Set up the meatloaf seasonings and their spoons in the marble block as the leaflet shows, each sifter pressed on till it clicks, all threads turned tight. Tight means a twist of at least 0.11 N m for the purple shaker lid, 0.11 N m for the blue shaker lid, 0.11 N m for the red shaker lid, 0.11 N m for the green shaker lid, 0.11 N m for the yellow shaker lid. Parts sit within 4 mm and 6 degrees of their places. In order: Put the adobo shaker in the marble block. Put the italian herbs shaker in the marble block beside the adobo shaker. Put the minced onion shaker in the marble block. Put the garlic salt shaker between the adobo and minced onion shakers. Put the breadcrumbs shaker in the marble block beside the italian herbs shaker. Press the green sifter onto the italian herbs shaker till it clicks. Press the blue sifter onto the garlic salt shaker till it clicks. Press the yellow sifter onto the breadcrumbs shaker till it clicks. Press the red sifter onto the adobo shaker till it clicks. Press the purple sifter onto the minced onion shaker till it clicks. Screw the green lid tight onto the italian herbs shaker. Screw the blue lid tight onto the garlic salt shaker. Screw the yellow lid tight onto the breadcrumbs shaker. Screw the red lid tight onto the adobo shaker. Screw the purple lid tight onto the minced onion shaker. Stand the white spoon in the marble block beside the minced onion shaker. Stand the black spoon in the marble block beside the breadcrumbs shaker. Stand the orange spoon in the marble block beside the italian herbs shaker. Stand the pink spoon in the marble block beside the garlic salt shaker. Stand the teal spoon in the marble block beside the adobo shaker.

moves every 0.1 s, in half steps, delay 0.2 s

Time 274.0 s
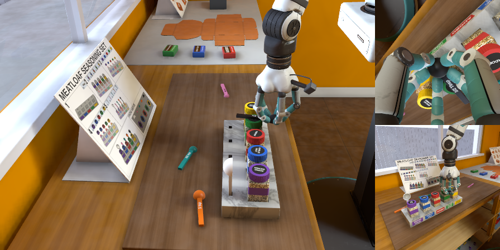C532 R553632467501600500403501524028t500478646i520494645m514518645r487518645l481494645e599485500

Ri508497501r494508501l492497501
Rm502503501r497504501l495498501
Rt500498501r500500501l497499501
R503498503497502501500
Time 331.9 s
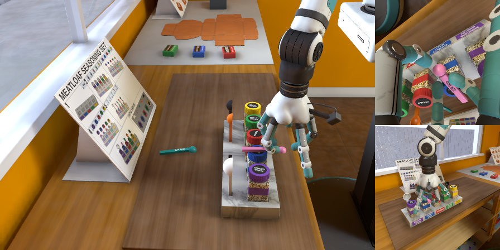C532 R551633432496600500400496502034t500475637i599468641m514520636r485520637l403469640e600495483

Ri484505507m501502504r498503504l516505506
Ri487504505m502503504r498503504l516505505
Rm502503504r498503504l516505504
Rt500499501m503504504r497503504l517505503
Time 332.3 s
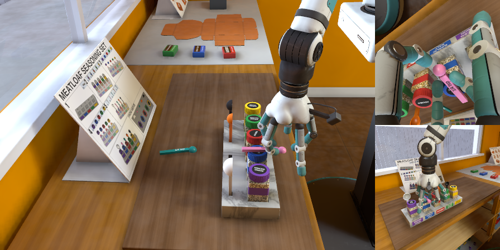C532 R551633432496600500400496502038t500475638i574476653m516522641r484523641l422475648e600495483

Rt500498502m503504503r497504503l517505502
R502498501496500501500t500495505i505498499m502503502r498503502l513504501
R503498503481506506500t500493507m502502502l513504500
R501498509466510512500t500493506i503499499m501501501r499501501l512504500
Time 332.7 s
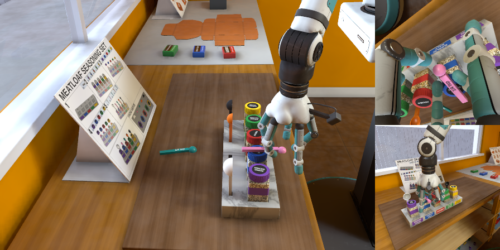C532 R551633432495600499400495502047t500472641i570477654m519527645r480527646l442481651e600494483

R501496509468510514500i497501501l512504499
R500496506476508515500t500498501i495502501l512504499
R503498503480506515500l510503498
R503498503483504513500i498501500l508503498
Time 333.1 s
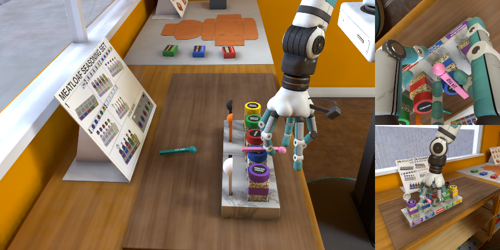C532 R551633432485596478401487511053t500465647i570477654m520528646r480528646l456485651e602489488

R503500505485506525500i496501500l505502498
R504504506486510542500i495502501l505502498
R508502501491510552500i494502501l504501498
R506502502501506553500i494502500l503501498
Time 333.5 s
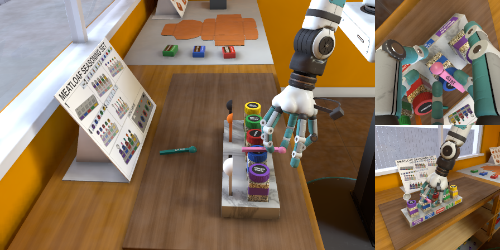C532 R551633432465588469407469518053t500465647i565479655m520528646r479528646l464488648e605488488

R504502501510506552500i496501500
R503504499518506553500i497501500
R501504496523508556500i495501500
R497504495525510557500
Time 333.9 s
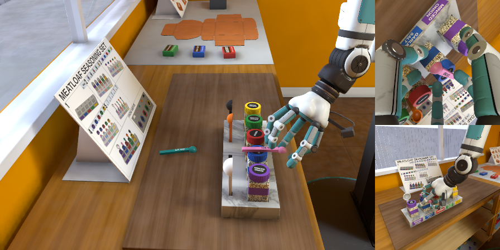C532 R550633432432569476427435519053t500465647i559481655m520528646r479528646l467489647e610494476

R496504494528514556500i496501500
R491504495529518552500i497501499
R491502497526522549500i497501499
R494500498516516533500i497501499
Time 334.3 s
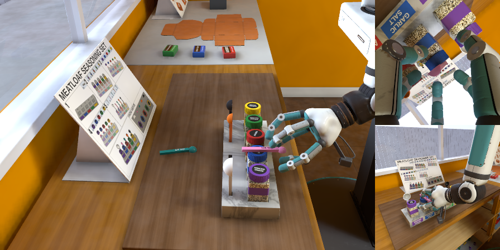C532 R548633432408539497460408507053t500465647i554482655m520528646r479528646l467489646e615510460

Ri496502499
Ri495502499
Ri495502499
Ri495502499
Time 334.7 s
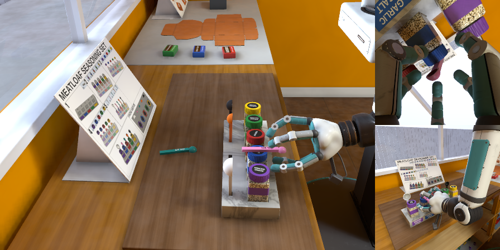C532 R547633432404526506474403502053t500465647i549484654m520528646r479528646l467489646e617519455

Ri496501499
R500500500i496501499
R500500500i496501499
Ri496501498
hold
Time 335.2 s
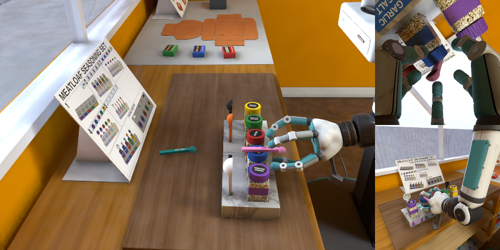C532 R547633432404526506474403502053t500465647i542486652m520528646r479528646l467489646e617519455

Ri497501498
Ri497501498
Ri496501498
R501498503498502499500i496501498
Ri496501498
R501498503i497501498
hold
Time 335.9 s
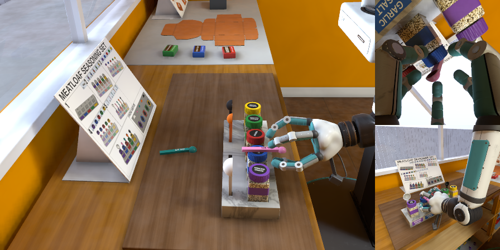C532 R547633432404526506474404503053t500465647i535488648m520528646r479528646l467489646e617519455

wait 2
R501498503
hold
R501496504
hold
R501498503
hold
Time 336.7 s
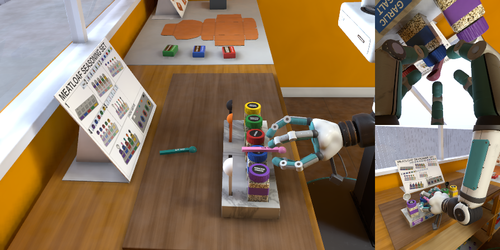C532 R547633432404526506474404503053t500465647i533489646m520528646r479528646l467489646e617519455

hold
Rt500507502i495502501m497496501r503496501l505502501
hold
Rt500507502i495502501m497496501r503496501l505501501
Rt500508501i495502501m497496501r503496501l505501501
Rt500509500i495502501m497496501r503496501l505501501
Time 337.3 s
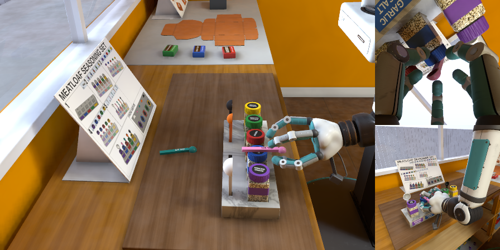C532 R547633432404526506474404503045t500471649i529490647m518525647r482525647l471491647e617519455

Rt500512498i495502501m497496500r503496500l505502501
Rt500511497i495502500m497496500r503496500l505502500
Ri495502500m497496500r503496500l505502500
Ri495501500m497496500r503496500l505502500
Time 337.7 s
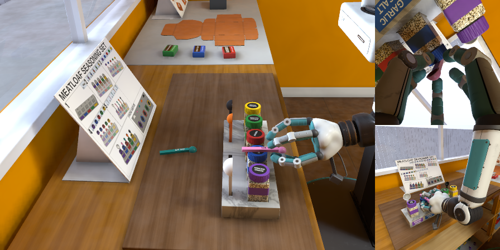C532 R547633432404526506474404503030t500483648i524492649m515521648r485521648l476492649e617519455

Ri495501500m497496500r503496500l505502500
Ri495501500m497496500r503496500l505502500
Ri495502500m497496500r503496500l505501500
Ri495502500m497496500r503496500l505501500
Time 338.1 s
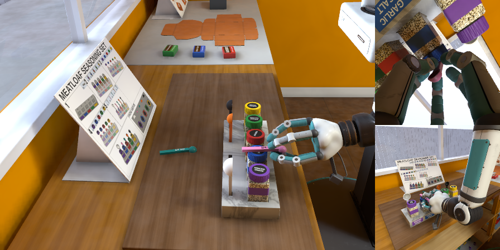C532 R547633432404526506474404503019t500488647i518494649m512516649r488516649l481494649e617519455

Ri494502499m497496500r503496500l506502499
Ri493502497m496495499r504495499l508503498
Rm496494498r505494498
Ri490503496m495493497r505493497l510503495
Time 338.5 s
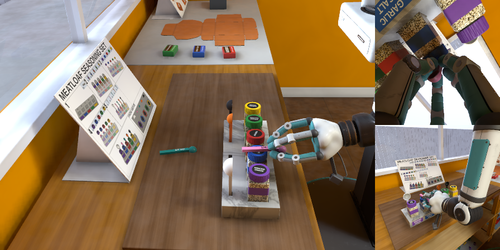C532 R547633432404526506474404503012t500488647i513496649m509512649r491512649l487496649e617519455

Ri491503496m494492496r506492496l511504494
Ri490504495m493492495r507491494l511504494
Ri489505494m492491494r508491494
Rt500502499l511505494
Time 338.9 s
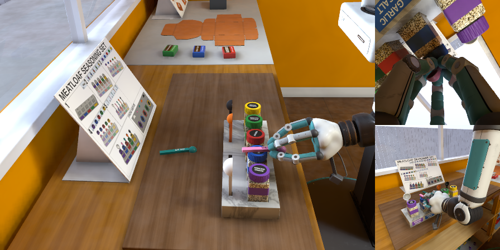C532 R547633432404526506474404503008t500487647i512495649m507509649r493509649l488496649e617519455

Rt500503499i489506494m492491494r508491494l511506494
hold
hold
R496478507490494486500
R491460514480490470500
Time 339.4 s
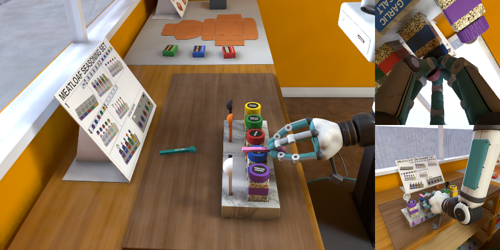C532 R547633432404526506474404503007t500487647i512495649m506509648r493509649l488496649e617519455

R485454520474490459500
R480458521469490454500
R476462521467492449500
R471466522467494447500
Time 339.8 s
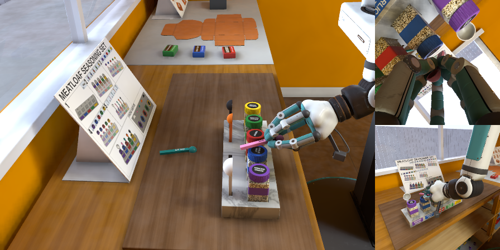C532 R544625435415551492448417518007t500488647i512495649m506509648r493509649l488496649e613497471

R466470520470494446500
R464476520472494446500
R461482516480494447500
R457488515491492446500
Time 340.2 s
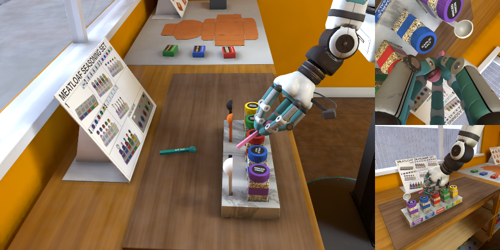C532 R538620439442576473419450531007t500488647i512495649m506509648r493509649l488496649e609483493

R460490508496490454500
R470496502501490465500
R477500501508492471500
R477502501509492473500
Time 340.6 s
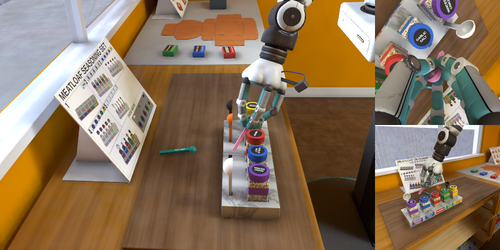C532 R530619440472590467406481527007t500488647i512495649m506509648r493509649l488496649e601484500

R475502498511492474500
R472508490518488472500
R468516481527482469500
R470526477533482471500
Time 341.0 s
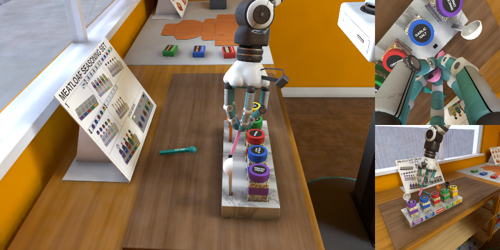C532 R525620440494597475402499519007t500488647i512495649m506509648r493509649l488496649e592491497

R478536478535486478500
R489534484528490486500
R496516492513494494500
hold
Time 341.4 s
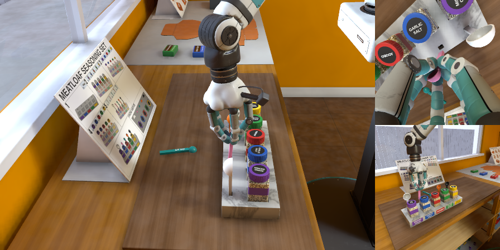C532 R520628435513599499401513510007t500488647i512495649m506509648r493509649l488496649e582510486

R503496503
hold
hold
hold
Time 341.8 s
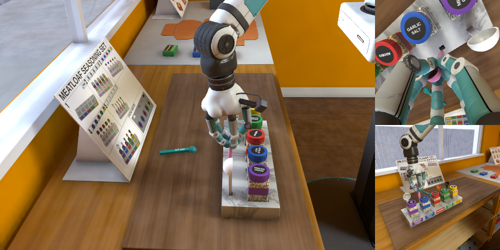C532 R520628435514599500401514509007t500488647i512495649m506509648r493509649l488496649e581511486

hold
R502496501
hold
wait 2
R502504501500504494500
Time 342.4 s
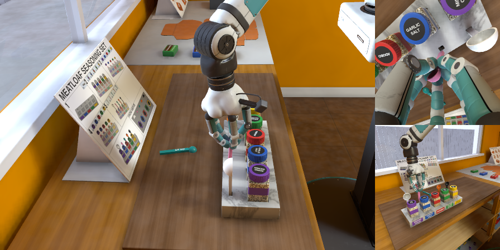C532 R520628435514599500401514509007t500488647i512495649m506509648r493509649l488496649e581511486

R503508499502508488500
R500508500501506492500
hold
hold
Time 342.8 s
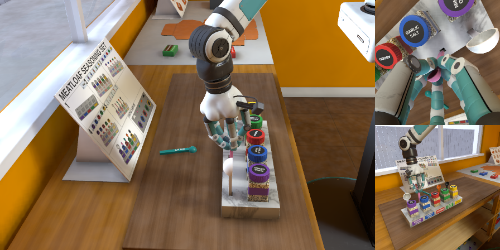C532 R520630435520598500403519513007t500488647i512495649m506509648r493509649l488496649e579515485

R504496501500500500500
hold
hold
R501502503
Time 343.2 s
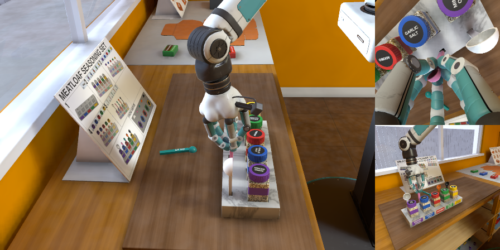C532 R520630435520598500403520513007t500488647i512495649m506509648r493509649l488496649e579515485

R501508503
R501514503
R501514503
R503512503
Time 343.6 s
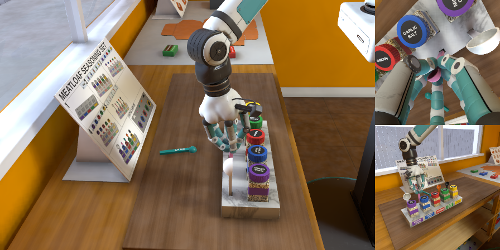C532 R520632435520598500403520513007t500488647i512495649m506509648r493509649l488496649e579517485

R504510501
R504510501
R501510503
R501506503
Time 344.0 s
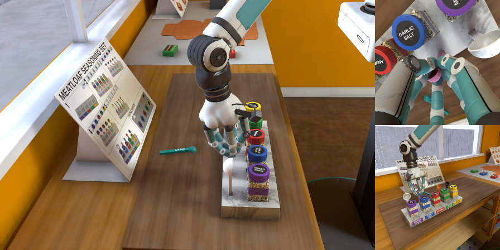C532 R520635435520598500403520513007t500488647i512495649m506509648r493509649l488496649e578518484

hold
hold
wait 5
R503506503500498500500
R501516503
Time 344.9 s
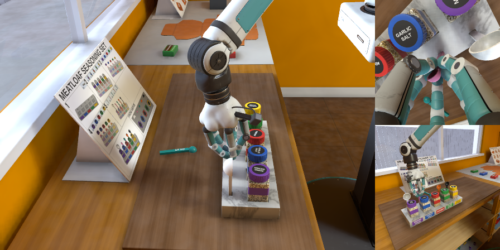C532 R520636435520598500403520513007t500488647i512495649m506509648r493509649l488496649e578519484

R501520503500498500500
R501518503500498500500
hold
hold
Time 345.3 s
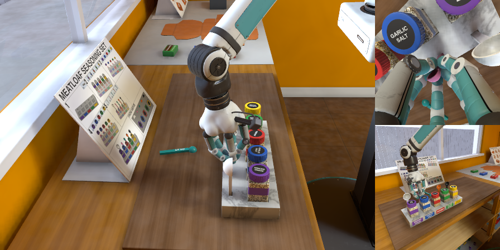C532 R520640435520598501403520511007t500488647i512495649m506509648r493509649l488496649e577522484

hold
hold
Rt500493500i505498501m503504501r497504501l495498501
hold
Rt500492500i505498500m503504501r497504501l495498501
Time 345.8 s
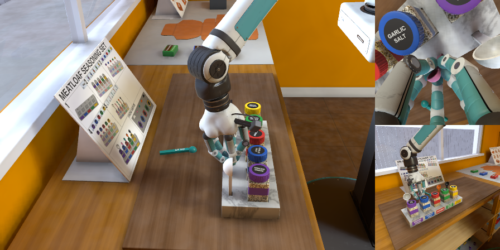C532 R520640435520598501403520511008t500486647i513495649m506509649r493509649l488496649e577522484

Rt500494500i505499500m503504501r497504501l495499500
Rt500498499i505499500m503504500r497505500l495499500
Ri505499500m503504500r497505500l495499500
Rt500501500i505499500m503504500r497505500l495498500
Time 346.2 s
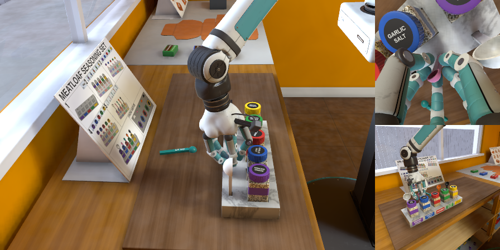C532 R520640435520598501403520511022t500478647i519493649m510514649r489514650l482494650e577522484

Ri505499500m503504500r497504500l495498500
Ri505499500m503504500r497504500l495498500
Rt500501500i505498500m503504500r497504500l495499500
Ri505498499m503504500r497504500l495499499
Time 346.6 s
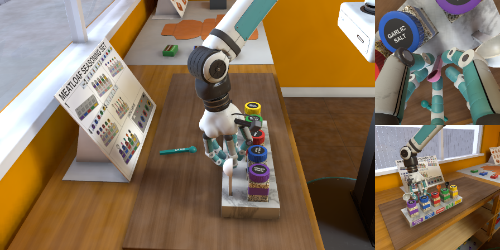C532 R520640435520598501403520511029t500479647i524492649m513518649r486519649l476492650e577522484

Rm503504499r497504499l495499499
Ri502500499m503504499r497504499l497499499
Ri499500498r499502499l500500498
R502496501m501500498r501499498l502500498
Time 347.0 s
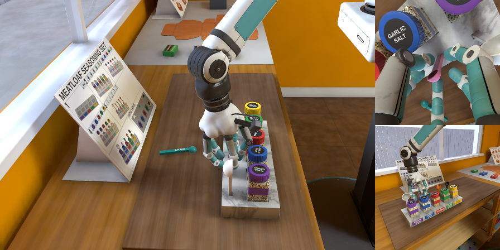C532 R520640435520598501403520511036t500480647i528491648m516523648r483524649l471491649e577522484

R502480501
R504462501
R506444502
R509434503
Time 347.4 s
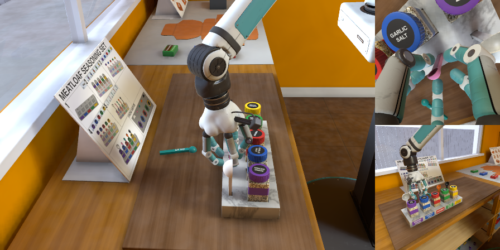C532 R520636435520598501403520511035t500480647i527491647m517523646r484523647l473491647e578519484

R515432501
R519440500
R513464500
hold
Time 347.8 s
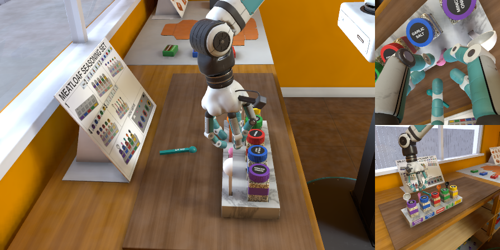C532 R522623435520598501403519511035t500480647i527491647m517523646r484523647l473491647e582510486

hold
hold
R503498503
hold
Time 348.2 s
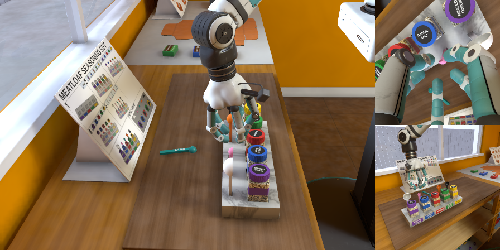C532 R523622434520598501403520511035t500480647i527491647m517523646r484523647l473491647e582510486

R503498503
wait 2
R489502521499498502500t500488500i533490506m508511498r492511498l467490506
R472510545499496504500t500481494i586472483m506509494r494509494l414472482
R456516568500492506500t500487489m502504490r497504490
R447520581499490510500t500498487m497497488r502497488
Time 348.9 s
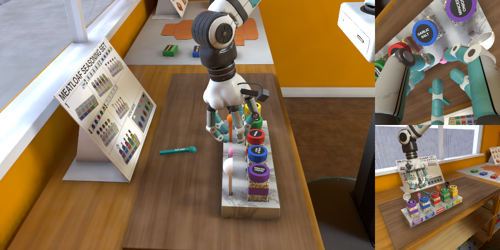C532 R521623438519598501402519510046t500474647i543486652m520527645r481527645l457486652e581509488

R442524590498488512500t500506492m495494492r504493492
R438530595500486513500t500507496m498497496r502497496
R440544592500486513500m498497499r502497499
R447562583498486512500t500499503i502500498m498497499r500500499l500501500
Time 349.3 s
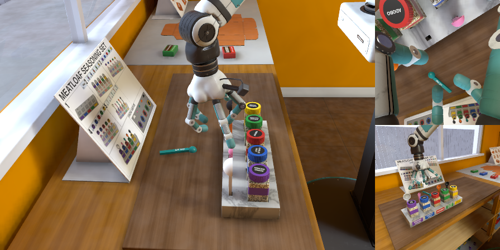C532 R508628456512599501401512502046t500469633i610464631m518525633r482525633l388463630e576510496

R459578564498486512500t500499502i499501500m496494497r503496497l503501503
R472586545498488512500t500496500i502500498m499499500r501499500l499500500
R485576525499492510500t500501498
R496558511498496506500t500499499m501501501r500500501l499500499
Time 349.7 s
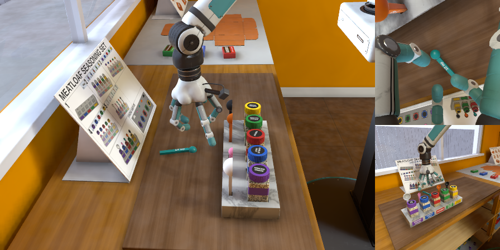C532 R497643472504600501400504491040t500470635i609465633m515521631r484522631l389464630e569519502

R501530504499498504500t500505497i502499498m498496498r503496498l503501503
Rt500502499i504499496m501501500r500500501l500499500
Rm501502501r499501501l499500499
Ri504499496
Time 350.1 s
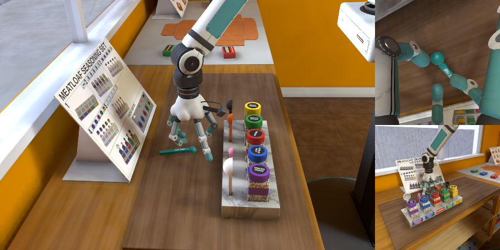C532 R495654474500600500401500488037t500472632i609465633m515520631r485521632l388464630e567523502

R502498501i502499498
Rl498499498
R503498499
R501498498i504499496
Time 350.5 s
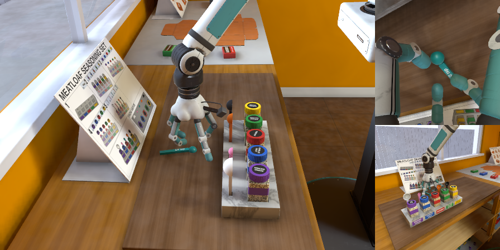C532 R495654474500600500401500488040t500472632i609465632m516523633r483522633l389464631e567523502

Rl499500499
hold
hold
R501520503i504498496l498499498
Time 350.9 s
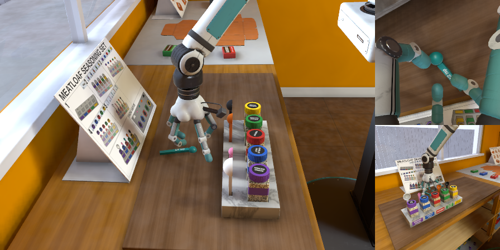C532 R495654474500600500401500488040t500472632i610465632m516523633r483522633l388464630e567523501

R501540503
R501546503l498499498
R499536502
R503520503i501500499
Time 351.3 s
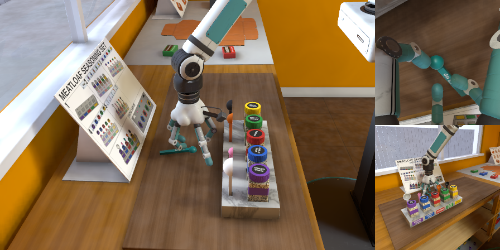C532 R495660474500600500401500488040t500472632i612464630m516523633r483522633l387463629e565529501

Ri501500499
hold
hold
Rt500503500m498497500r502497500
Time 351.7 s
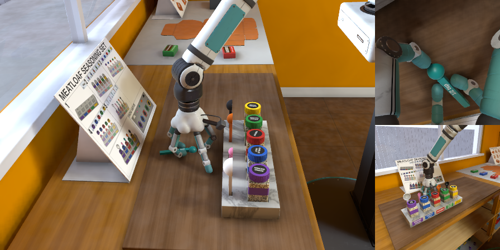C532 R495664474500600500401500488040t500472632i611464631m516523632r484522632l387463629e564531501

Rt500507500m496495500r504495500
Rt500510500m494492500r506492500
Rt500511500m494491500r507491500
Rt500503497i500500499m497496497r503496497l502501502
Rt500507492i498501502m494493492r506493492l504502504
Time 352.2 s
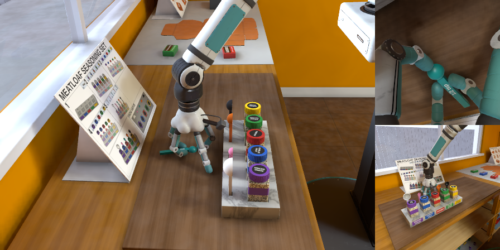C532 R495664474500600500401500488026t500480632i611464631m513517633r487517633l387463629e564531501

Rt500511487i495502504m491491488r508491488l507502506
Rt500511491i494502505m492492492r508492492l507502506
R502494501t500511494i493502506m491492494r510492494l507502505
R502488501l506502505
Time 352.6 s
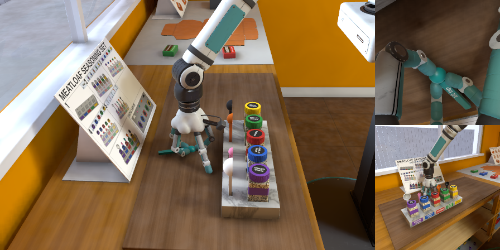C532 R495664474500600500401500488018t500484628i609465633m511513628r488513629l390465632e564531501

R501470503i494502505m490492494r510492493l506502505
R501446503t500510492i495502504m490492492r510491491l506502504
R506416500500502500500i497501502l506502504
R511390497500506500500
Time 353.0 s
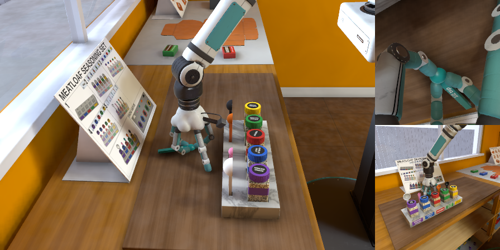C532 R495660474500600500401500488017t500485630i602467638m511513630r489513630l397466637e566526501

R531380489500508500500m489492491l505502503
R563388477500510500500i498500501r511492491l505502503
R592414465500510500500i497501502
R614448456501510498500i497501502l504501502
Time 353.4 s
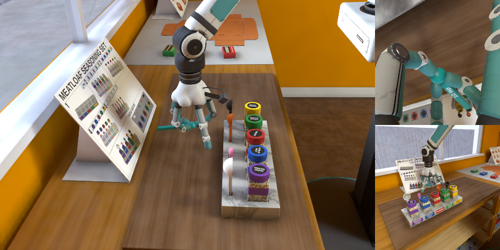C532 R500637472499600500400499493017t500485630i600468640m511513630r489513630l403469642e576506502

R625474453501512498500
R630490451501512498500
R628498452501510498500l503501501
R623504453499510497500
